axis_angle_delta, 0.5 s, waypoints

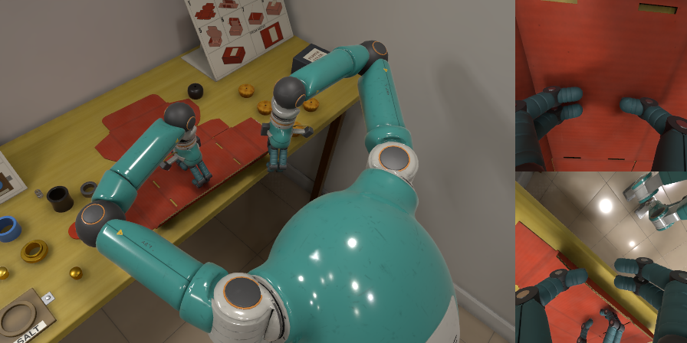R 358 -136 81, 6 6 -100, -78 63 -1, 30, tips 0 -24 130, 12 23 130, -12 22 131. L 512 20 3, 1 -7 -100, 100 0 1, 42, tips 0 30 130, 12 -28 129, -12 -29 131. Base. Camera -80 407 883, 42 -47 -78, -70 -71 5

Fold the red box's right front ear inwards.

right position: -0.1 -0.1 -0.3; rotation: -0.04 0.49 -0.87 1.5; gripper: 3.0; thumb: 0.0 0.0 0.0; index: 0.0 0.0 0.0; middle: 0.0 0.1 0.0
left position: -0.2 0.0 -1.9; rotation: 0.24 0.97 0.01 0.4; gripper: 5.2; thumb: 0.0 0.0 0.2; index: 0.0 -1.3 0.8; middle: 0.0 -0.7 0.3
base: 0.0 0.0 0.0
